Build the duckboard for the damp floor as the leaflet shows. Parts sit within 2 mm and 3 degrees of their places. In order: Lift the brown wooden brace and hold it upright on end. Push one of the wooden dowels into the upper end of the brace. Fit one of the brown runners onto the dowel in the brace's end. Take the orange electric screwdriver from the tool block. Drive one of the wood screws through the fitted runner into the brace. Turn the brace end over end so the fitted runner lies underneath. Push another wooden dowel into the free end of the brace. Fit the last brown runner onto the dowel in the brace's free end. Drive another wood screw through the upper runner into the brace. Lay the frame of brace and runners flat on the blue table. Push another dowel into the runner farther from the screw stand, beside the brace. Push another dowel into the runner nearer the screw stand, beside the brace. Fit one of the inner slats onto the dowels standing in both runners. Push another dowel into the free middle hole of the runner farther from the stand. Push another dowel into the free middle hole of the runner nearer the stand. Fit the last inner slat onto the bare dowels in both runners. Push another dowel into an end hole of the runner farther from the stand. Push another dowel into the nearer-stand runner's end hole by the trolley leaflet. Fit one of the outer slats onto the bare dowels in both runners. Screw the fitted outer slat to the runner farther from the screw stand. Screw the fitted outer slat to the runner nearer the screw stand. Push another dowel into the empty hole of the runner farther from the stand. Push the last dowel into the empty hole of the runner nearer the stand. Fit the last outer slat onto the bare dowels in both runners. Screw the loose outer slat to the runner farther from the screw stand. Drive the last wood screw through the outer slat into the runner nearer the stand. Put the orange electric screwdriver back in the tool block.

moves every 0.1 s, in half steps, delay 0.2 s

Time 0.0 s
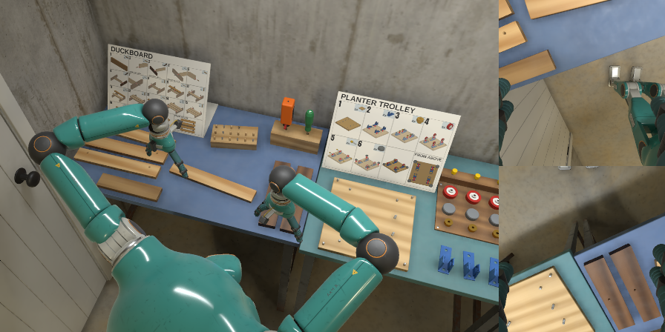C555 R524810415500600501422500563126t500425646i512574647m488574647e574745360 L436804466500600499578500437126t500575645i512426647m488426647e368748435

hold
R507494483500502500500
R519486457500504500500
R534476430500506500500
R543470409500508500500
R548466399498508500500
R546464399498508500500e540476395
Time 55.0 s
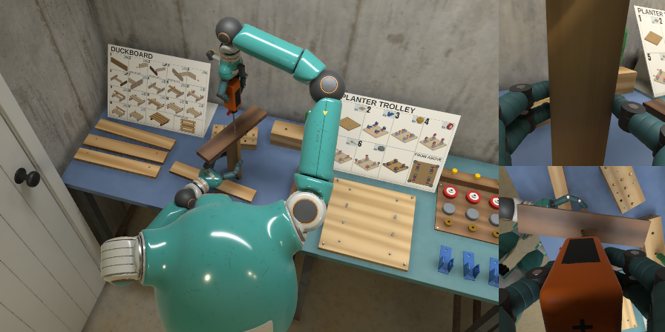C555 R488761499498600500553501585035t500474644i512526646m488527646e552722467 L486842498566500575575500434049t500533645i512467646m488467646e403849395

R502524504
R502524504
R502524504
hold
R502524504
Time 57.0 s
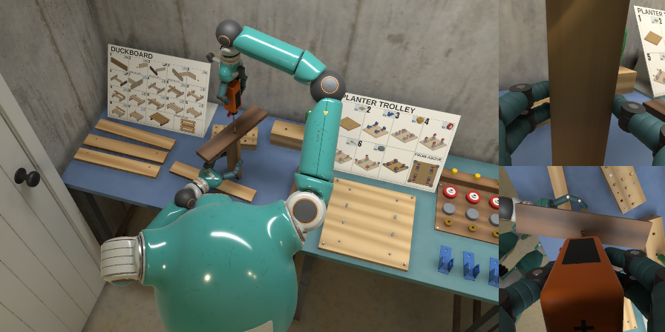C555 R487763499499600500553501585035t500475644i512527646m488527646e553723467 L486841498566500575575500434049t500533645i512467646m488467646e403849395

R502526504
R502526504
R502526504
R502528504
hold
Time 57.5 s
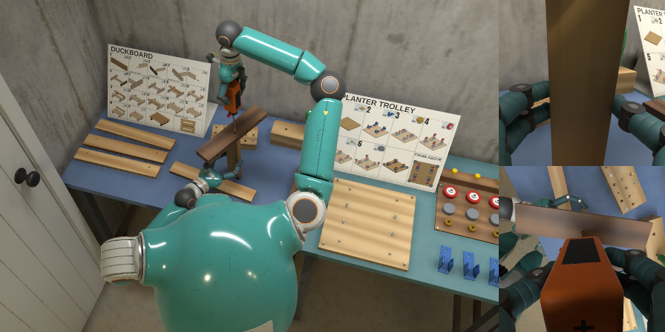C555 R487763499499600500553501585035t500475644i512527646m488527646e553723468 L486841498566500575575500434049t500533645i512467646m488467646e403849395

hold
hold
R502526506
R502528506
hold
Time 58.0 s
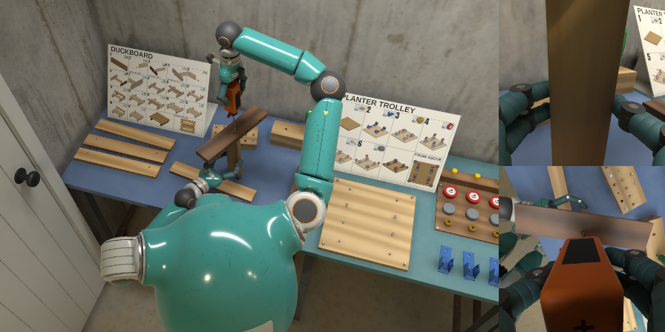C555 R487764499499600500553501585035t500475644i512527646m488527646e553723468 L486841498566500575575500434049t500533645i512467646m488467646e403849395

hold
hold
R504528504
hold
hold
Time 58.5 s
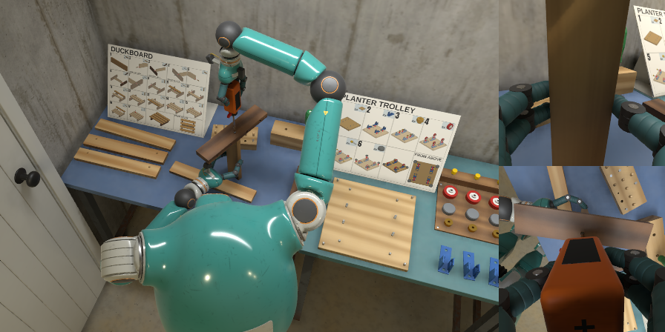C555 R487764500499600500553501585035t500475644i512527646m488527646e553723468 L486841498566500575575500434049t500533645i512467646m488467646e403849395

R502528504
hold
hold
hold
R502528504
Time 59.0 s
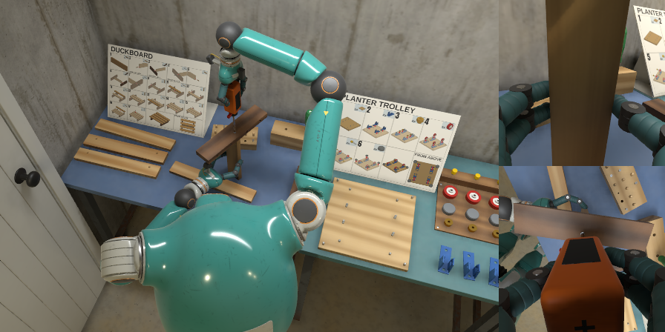C555 R487764499499600500553501585035t500475644i512527646m488527646e553724468 L486841498566500575575500434049t500533645i512467646m488467646e403849395

hold
hold
R502528504
hold
hold
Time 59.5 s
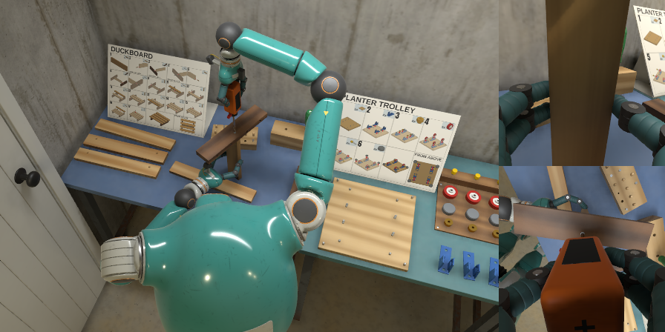C555 R487765499499600500553501585035t500475644i512527646m488527646e553724468 L486841498566500575575500434049t500533645i512467646m488467646e403849395

R502528504
hold
hold
hold
hold
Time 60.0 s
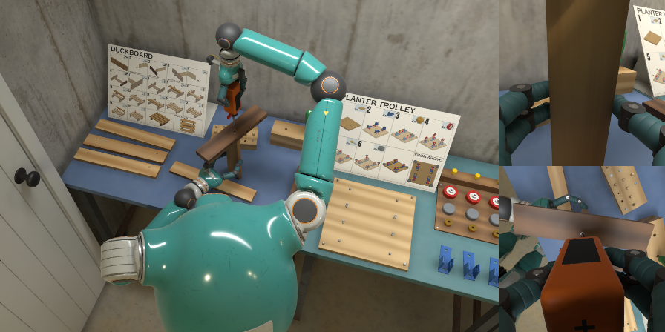C555 R487765499499600500553501585035t500475644i512527646m488528646e553724468 L486841498566500575575500434049t500533645i512467646m488467646e403849395

hold
hold
R504506504
R506486504
R516468504498506500500
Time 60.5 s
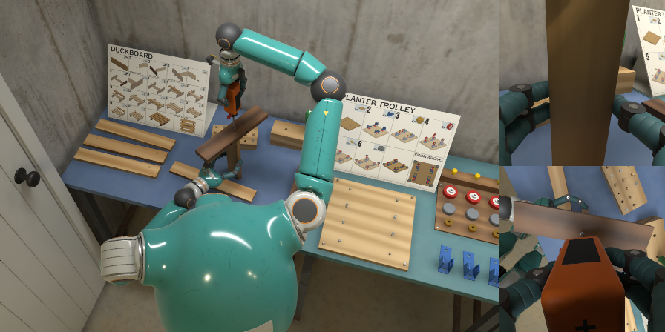C555 R488765500499600500553501585035t500475644i512527646m488528646e553724468 L486842498567500574574500433049t500533645i512467646m488467646e402849396

R536460504500508500500
R568494506500510498500
R592538508500512498500
R604560510498514500500e592528482
R606562510498514500500e592526472 L500506500
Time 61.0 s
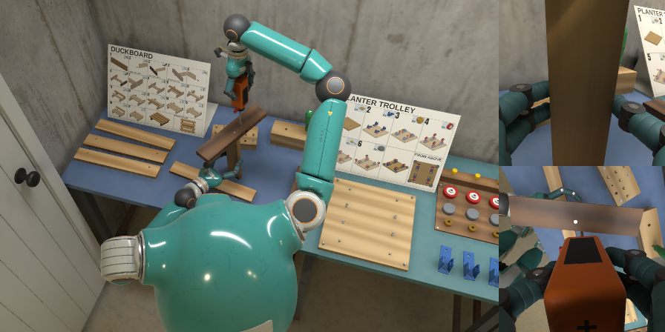C555 R498761500500600500558500581035t500475644i512527647m488528646e563725465 L485841499566500575575500434049t500533645i512467646m488467646e403849395

R600556508500512498500e582530472 L494482498
R590552508500510498500e568532476 L484454494
R568538506500508498500e550520476 L454434488
R546528502498506498500e530516486 L424444478
R522516502e514510494 L408454474498498498500
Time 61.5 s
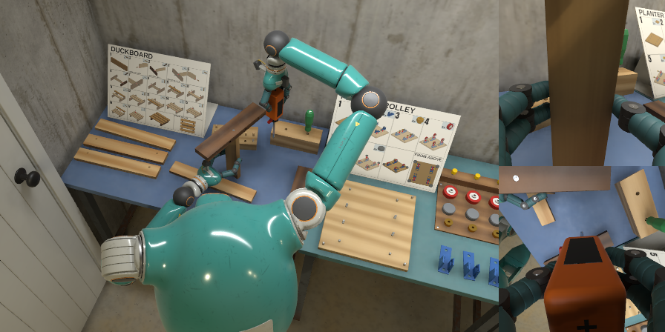C555 R526777502500600500567500574035t500475644i512527647m488528646e584732458 L481833498566501575575499434049t500533645i512467646m488467646e402849393

L414460476
L436470482
L458482488t500462484
L480490494500500500500
hold
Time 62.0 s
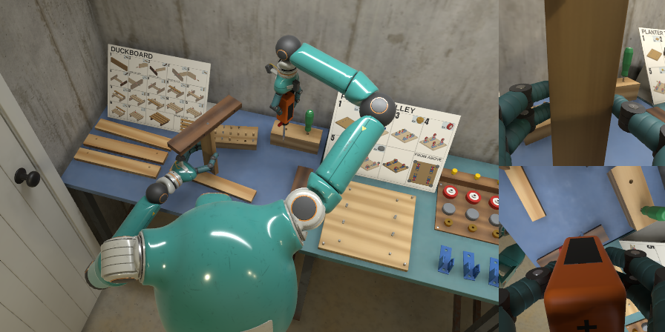C555 R529779503501600499568500573035t500475644i512527647m488528646e586733457 L463824493565502576576498435049t500533645i512467646m488467646e384843388

hold
L500502500
hold
R500500498
hold
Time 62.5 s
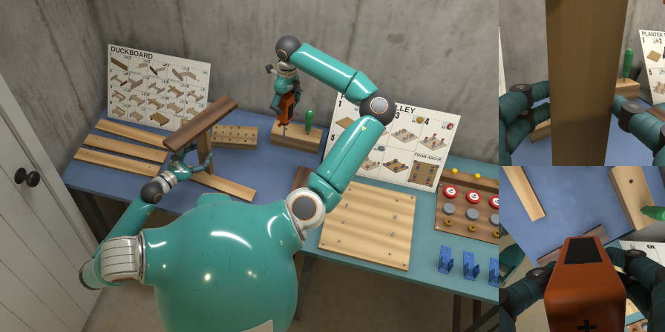C555 R529779503501600499568500573035t500475644i512527647m488528646e585733457 L461823492565502576576498435049t500533645i512467646m488467646e383843388

R500500498
hold
hold
hold
B499500499
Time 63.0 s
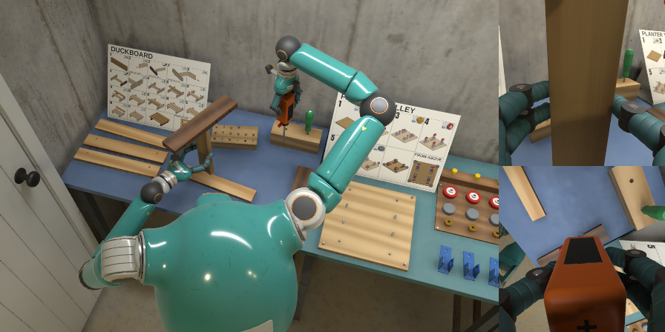C555 R529779502501600499568500573035t500475644i512527647m488528646e586733457 L461823492565502576576498435049t500533645i512467646m488467646e383843388

B492500493
B479501481
B464503468
B451505457
B444505451
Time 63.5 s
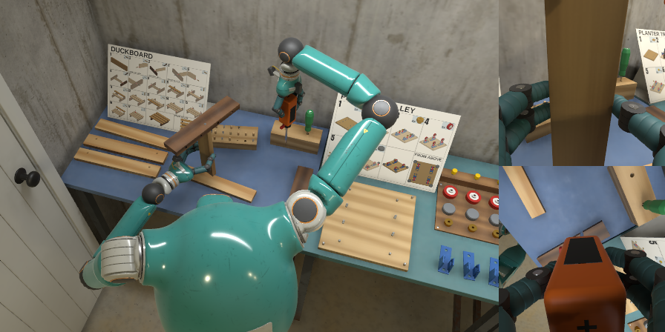C555 R534780497501600498571501571035t500475644i512527647m488528646e591733444 L466824489568502573573498432049t500533645i512467646m488467646e385843385

B441505448
B443506448
B449505454
B459504463
R497500505 B472502474
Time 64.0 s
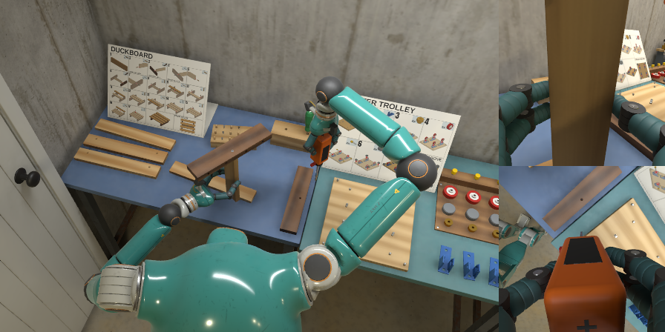C555 R559779450500600499583500555035t500475644i512527647m488528646e604733393 L491823456581502558558498419049t500533645i512467646m488467646e391843373

B487501487
hold
hold
Ri500468488
hold
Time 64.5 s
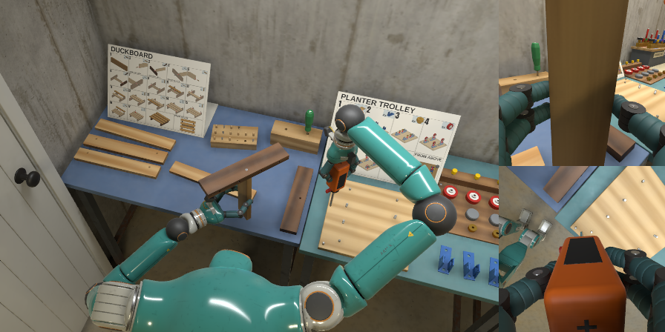C555 R564779439500600499586500551035t500475644i512527647m488528646e605733380 L496824448584502554554498416049t500533645i512467646m488467646e392843370

hold
hold
hold
hold
hold
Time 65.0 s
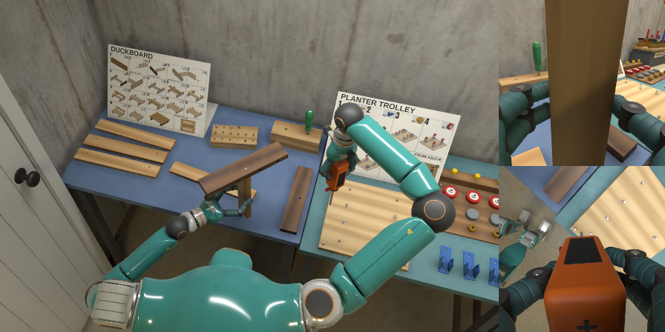C555 R564779439501600499586500551035t500475644i512527647m488528646e605733380 L496824449584502554554498416049t500533645i512467646m488467646e392843370

L502468501506500505500
L504448505514498511500
L510460514525494522500
L515490521537492533500
L517502522542492537500
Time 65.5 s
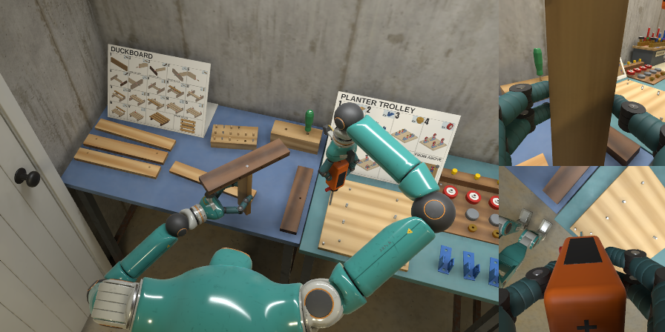C555 R564779439501600499586500551035t500475644i512527647m488528646e605733380 L496817450583503555555507417049t500533645i512467646m488467646e395843373

L517502522543492539500e526502517
L516502525543492539500e543514504
L518502524543492539500e555522494
L517504522542492537500e559524489
L515504523542492537500e553518490
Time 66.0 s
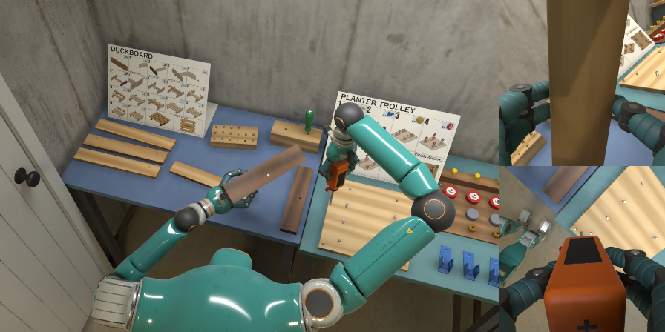C555 R564779439501600499586500551035t500475644i512527647m488528646e605733380 L501818456577508564549557434049t500533645i512467646m488467646e404845376

L515502523542492537500e546512495
L518502524542492537500e564516483
L518504524542492537500e587524464
L517506522540492536500e591520461
L518506524532494522500e550506485
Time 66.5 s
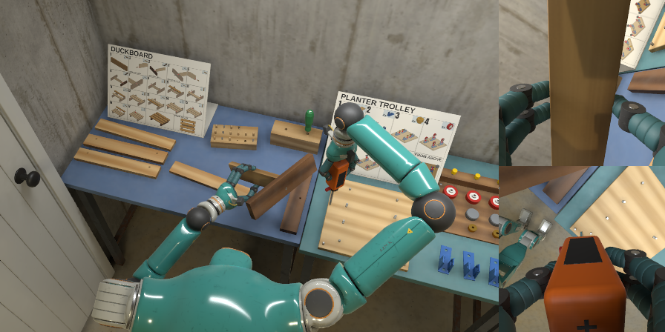C555 R564779439501600499586500551035t500475644i512527647m488528646e605733380 L505819463569506572526591468049t500533645i512467646m488467646e421850372

L516504526520500504500e506494515
L511500522500508479500e474488531
L506502515480514460500e464486532
L505500509471516450500e465486529
L504498507468518449500e469486528
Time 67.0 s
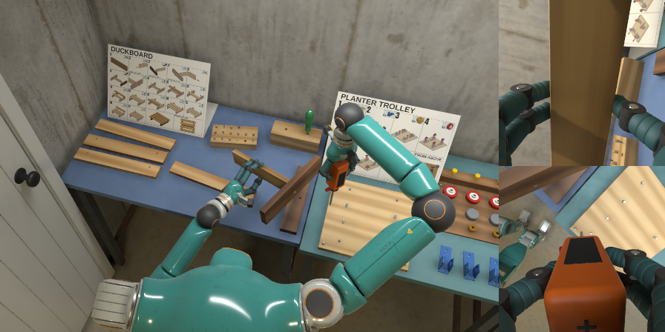C555 R564779439501600498586500551035t500475644i512527647m488528646e605733380 L509820470570496571526595481049t500533645i512467646m488467646e423849375

L504502507469518451500e469484528
L505500509467516451500e467478535
L505500509465516452500e464470542
L505500509465518454500e460462549
L505498509465518454500e460454556
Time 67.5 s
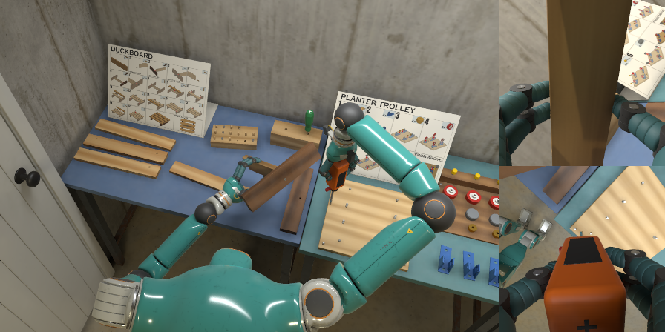C555 R564779439501600499586500551035t500475644i512527647m488528646e605733380 L511820471575484564555569453049t500533645i512467646m488467646e414843384

L505500509465516454500e467450558
L503502512465516454500e482452551
L503500510464516455500e496460541
L506498507464518456500e505472530
L507500508462518457500e511480524
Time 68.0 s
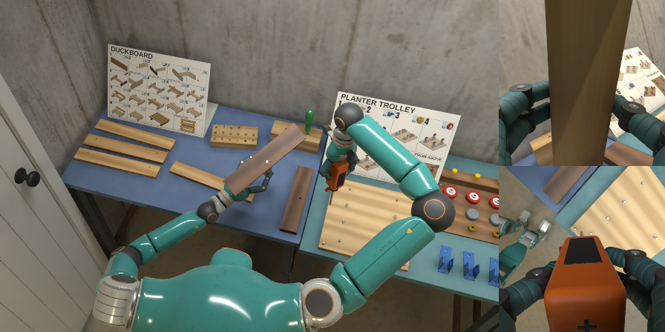C555 R564779439501600499586500551035t500475644i512527647m488528646e605733380 L512821474576471559565523428049t500533645i512467646m488467646e407831397

L507500508462518457500e516488518
L507498508462516457500e519490513
L506500507462516457500e520496511
L506498507462516457500
L506500507462516457500
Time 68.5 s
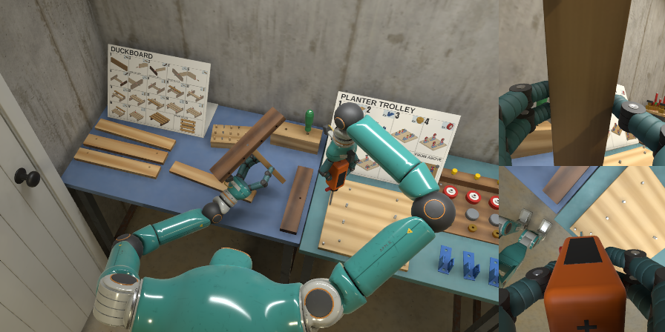C555 R564779439501600499586500551035t500475644i512527647m488528646e605733380 L514821476571461559549467419049t500533645i512467646m488467646e411827402

L507498508463516459500
L508500506463516459500
L507502508463516459500
L506500507463516459500
L505498509463514459500
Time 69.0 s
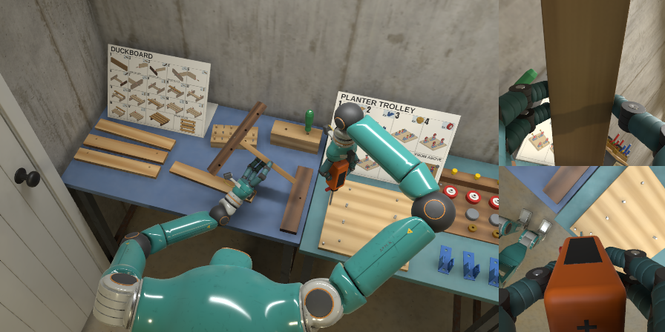C555 R564779439501600499586500551035t500475644i512527647m488528646e605733380 L515821478564456563519430432049t500533645i512467646m488467646e417828402

L506500507463514459500
L508500506463512459500
L506500507463512459500
L506498507463512459500
L506498507463512461500
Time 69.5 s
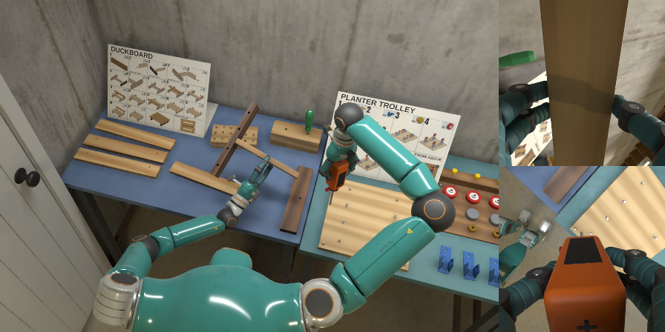C555 R564779439501600498586500551035t500475644i512527647m488528646e605733380 L517822480555457571479410461049t500533645i512466646m488467646e422831400

L508498506463512461500
L506498507463510459500
L506498507463508459500
L506498507463508459500
L508498506463508459500
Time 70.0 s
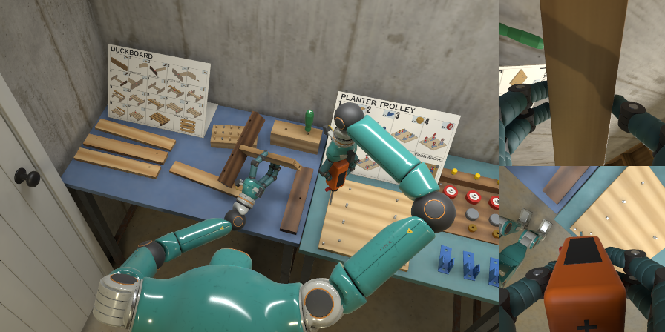C555 R564779439501600498586500551035t500475644i512527647m488528646e605733380 L518822483547464581442419497049t500533645i512466646m488467646e427834397

L507496508461506459500
L506496507461504459500
L506498507460502458500
L506498507461502459500
L507496508461502459500
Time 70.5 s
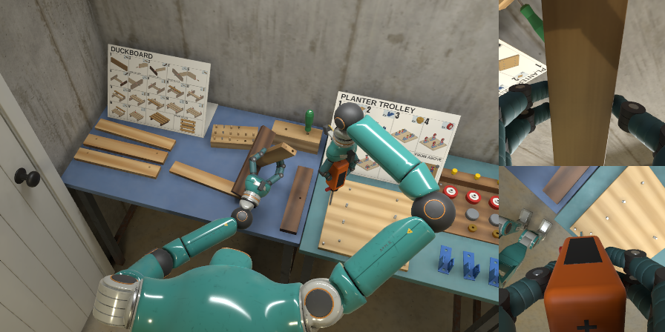C555 R564779439501600498586500551035t500475644i512527647m488528646e605733380 L519822485540479589416452526049t500533645i512466646m488467646e434838392

L507498508463500459500e522496498
L506512507466500464500
L504530505473500473500
L501548502485500486500
L500550500
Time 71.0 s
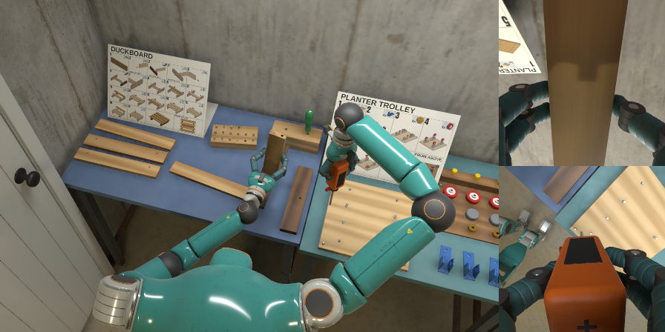C555 R564779439501600499586500551035t500475644i512527647m488528646e605733380 L521824487536497593407495536049t500533645i512466646m488467646e439838390

L498532501500500500500
L501510498
hold
hold
hold
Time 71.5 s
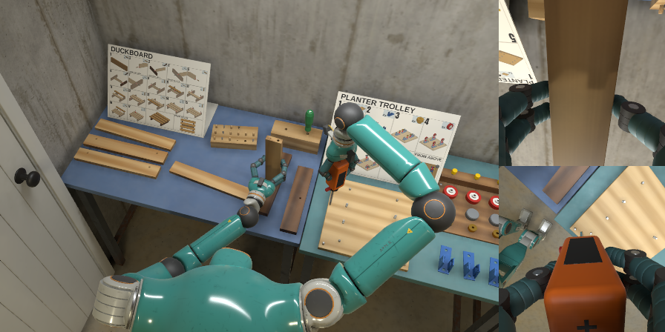C555 R564779439501600499586500551035t500475644i512527647m488528646e605733380 L521833487536500593407501536049t500533645i512467646m488467646e441840388

L500508500
L500516500t500470490i500525494m500525493
L500514500t500490498i500509499m500509499
Lt500501500i500499500m500499500
Lt500502500i500498500m500498500
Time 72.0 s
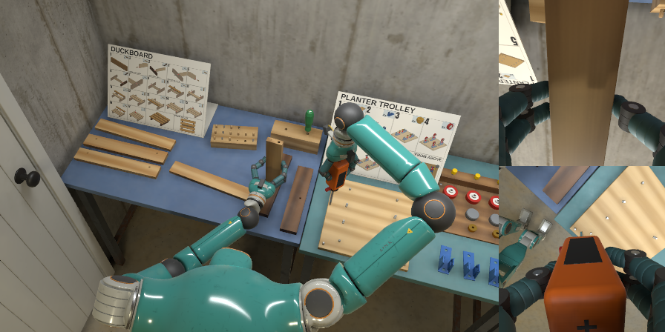C555 R564779439501600499586500551035t500475644i512527647m488528646e605733380 L522835487537499593407501537050t500533645i512466646m488466646e441840387

Rt500534484i500468487m500469488 Lt500503500i500497500m500497500
Lt500504500i500497500m500497500
Lt500509500i500492500m500492500
Lt500507500m500492500
Li500496500m500496500
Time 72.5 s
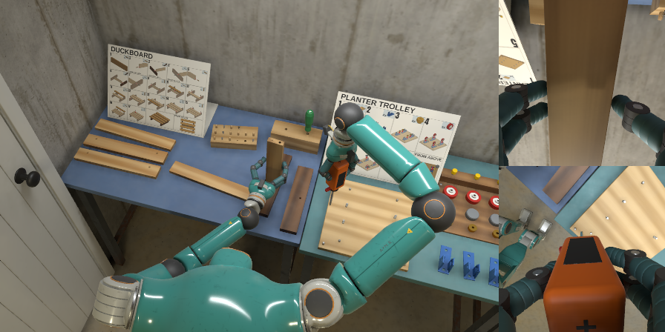C555 R564779439501600498586500551035t500475644i512527647m488527646e605733380 L521836488536500593407501536062t500539645i512460646m488460646e441840387

hold
Lm500501500
hold
hold
hold
L500498500
hold
L498498501
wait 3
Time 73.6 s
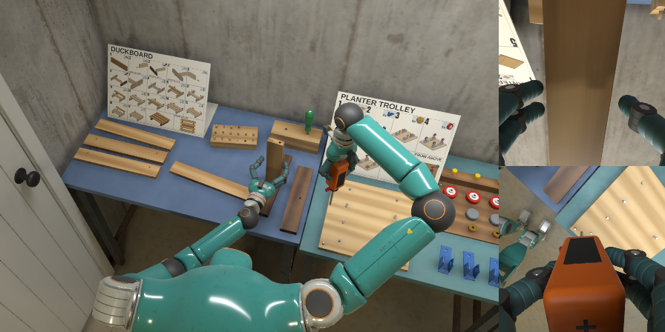C555 R564779439501600499586500551035t500475644i512527647m488527646e605733380 L521835488536500593407501536070t500544645i512456646m488456646e441840387

hold
hold
L500504500
L500506500
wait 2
L498500494
L489500470
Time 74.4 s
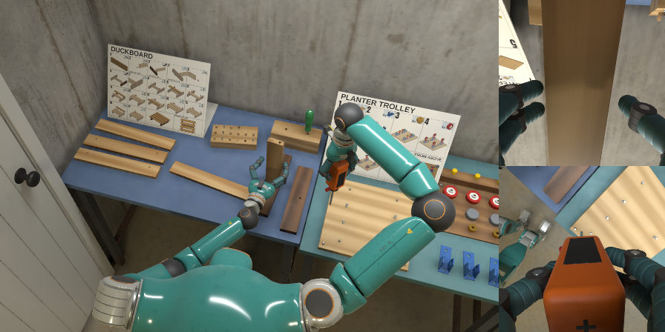C555 R564779439501600499586500551035t500475644i512527647m488527646e605733380 L521836488536499593407501536070t500544645i512456646m488456646e441840387

L473498445
L451494433
L430488439
L409484475
L397480512t500496500i500504500m500504500
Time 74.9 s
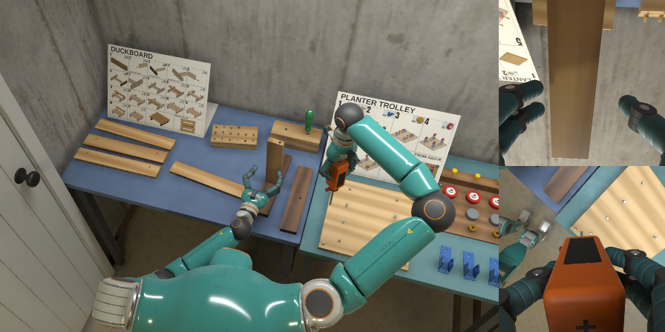C555 R564779439500600499586500551035t500475644i512527647m488527646e605733380 L509834474537500593407501537070t500544645i512456646m488457646e430847378

L391478533t500488500i500512500m500512500
L389480535t500488500i500512500m500512500
L391478533t500490500i500512500m500512500e406472513
L393478532t500491498i500507499m500507499e409466510
L399480532t500498500i500502500m500502500e420466505
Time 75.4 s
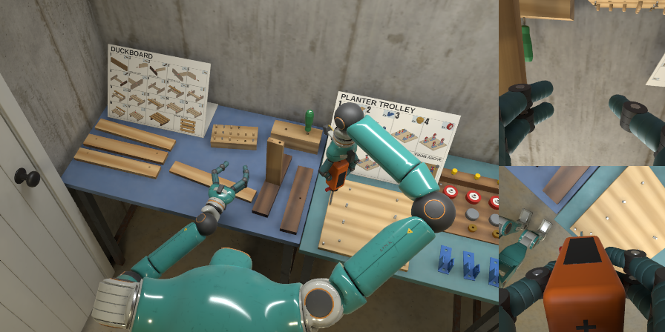C555 R564779439500600499586500551035t500475644i512527647m488527646e605733380 L483830481537500593407501537046t500532645i512468646m488468647e405843380

L409480529t500491498i500507499m500507499e432466502
L429486521t500480494i500516496m500516496e448474501
L452490514t500496500i500503500m500503500e466482500
L477496507t500509503i500495502m500495502e485492498
L492496502e496496499
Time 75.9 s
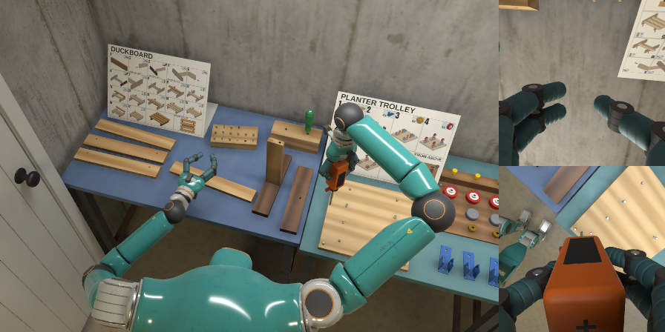C555 R564779439501600498586500551035t500475644i512527647m488527646e605733380 L461826488537500593407501537017t500516642i512481644m488481644e388835380

Li500495501m500495501
hold
hold
hold
B504499495
B516498482
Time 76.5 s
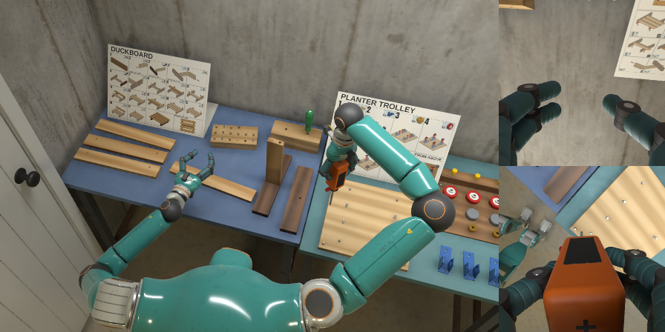C555 R564779439501600498586500551035t500475644i512527647m488527646e605733380 L460825488536500593407501536039t500529646i512472647m488473647e387835380

B531495464
B544493449
B551491441
B551491441
B543493449
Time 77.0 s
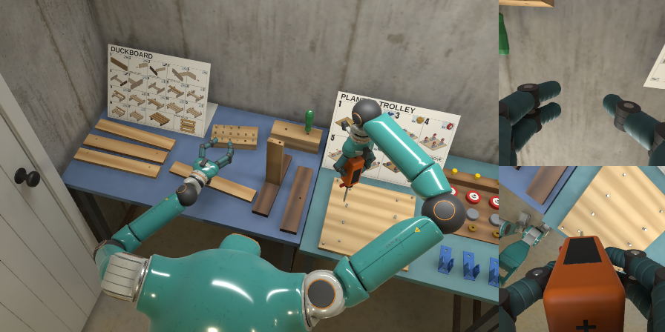C555 R581779445500600498592500539035t500475644i512527647m488527646e614733380 L486826507549500587413501549039t500529646i512472647m488472647e398835411

B530495464
B513498484
hold
hold
hold
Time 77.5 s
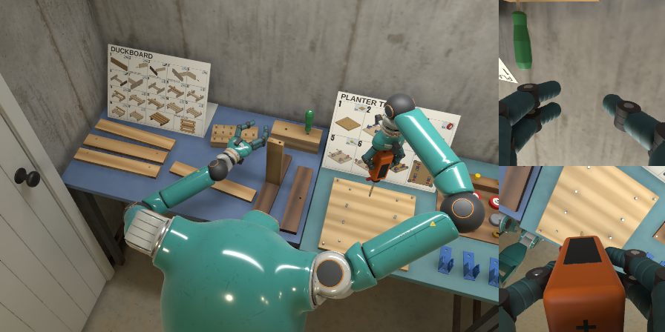C555 R596780447500600498596501528035t500475644i512527647m488527646e621733379 L508826520558500581419501558039t500529646i512472647m488472647e410835433

hold
hold
hold
hold
hold
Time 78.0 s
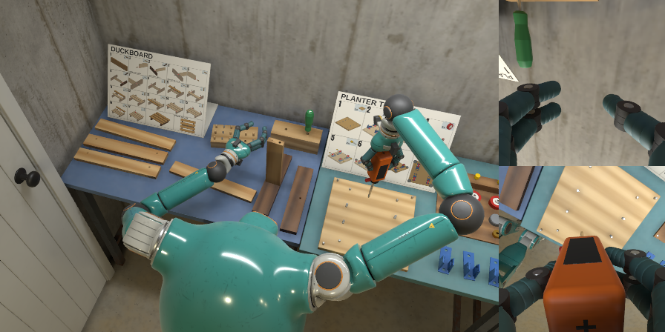C555 R595779446500600498596500528035t500475644i512527647m488527646e621733379 L507826519558500581419501558039t500529646i512472647m488472647e410835433

hold
L489494504488488496500t500496500i500503500m500504500
L477496509475476489500t500488500i500512500m500512500
L469504514463468485500t500488500i500512500m500512500
L464514517456462482500t500495499i500504499m500504499
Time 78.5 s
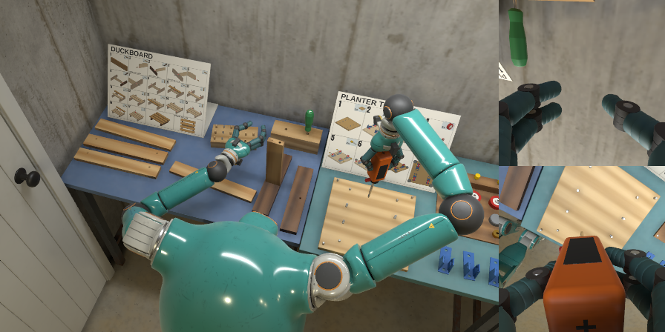C555 R595779446500600498596500528035t500475644i512527647m488527646e621733379 L504825520551505586414509551031t500524646i512476647m488477647e411835433

L462514518452458482500t500484493i500513495m500513495
L462516518450458483500t500494498i500504499m500504499
L462514518450458483500t500485494i500512496m500512496
L457516518450456483500t500506503i500497502m500497502
L458516520452456482500t500498500i500503500m500503500
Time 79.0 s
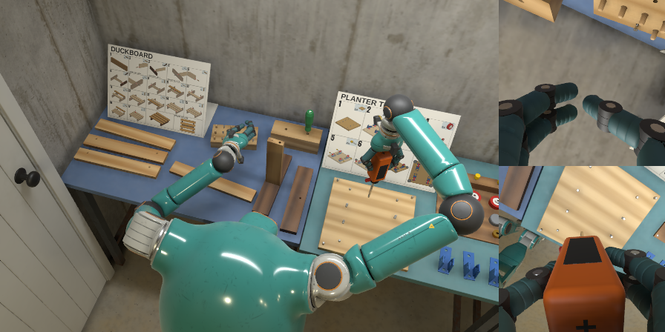C555 R595779446500600498596500528035t500475644i512527647m488527646e621733379 L493830526519542589408538502000t500506641i512491643m488492644e422836437

L458516520452458482500t500509504i500494503m500494503
L458514520452458482500i500496502
L458514523450456483500
L459516522450458483500
L459516522452458482500
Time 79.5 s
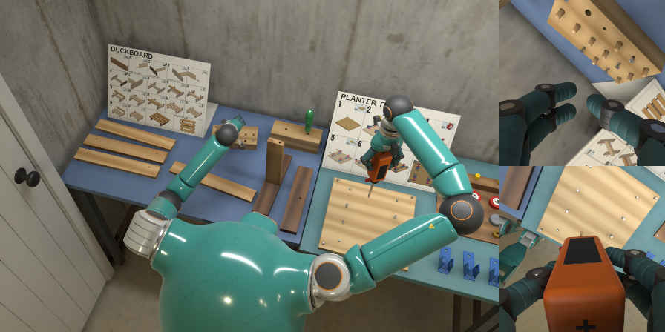C555 R595779446500600498596500528035t500475644i512527647m488527646e621733379 L482834531499573568422542454011t500514645i512486646m488486646e437830446

L457516521452458482500
L456516524452458482500
L456516524452458482500
L458516523455460483500
L466520518461468486500
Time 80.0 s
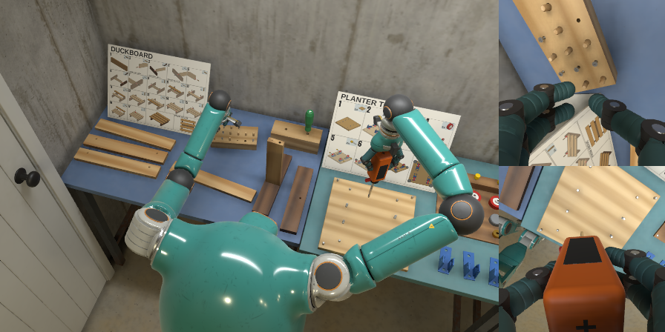C555 R595779446500600498596500528035t500475644i512527647m488527646e621733379 L471839536494596527454521414012t500515645i512486647m488486647e446813458

L472526515469474491500
L477532509477480493500
L488536503
L496536500497496499500
L500522500
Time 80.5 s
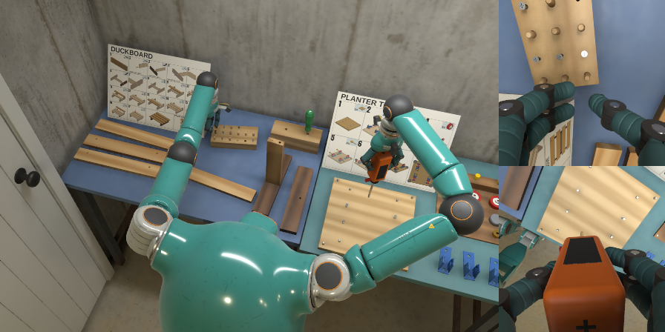C555 R595779446500600498596500528035t500475644i512527647m488527646e621733379 L464846539500600501475501403012t500515645i512486647m488486647e448794465

hold
hold
hold
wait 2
L499502498
L499504498
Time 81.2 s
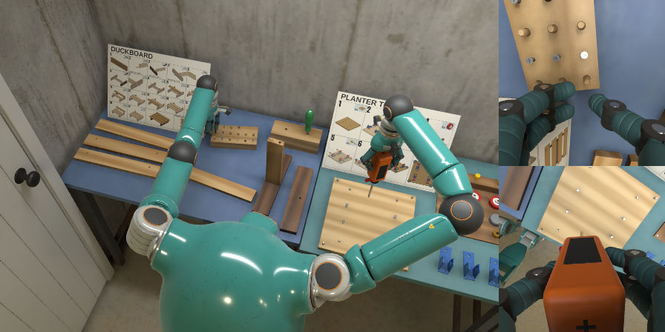C555 R595779446500600498596500528035t500475644i512527647m488527646e621733379 L464849539500600501476501403012t500515645i512486647m488486647e449795465

hold
hold
hold
L500518496500504500500
L500534493500506500500
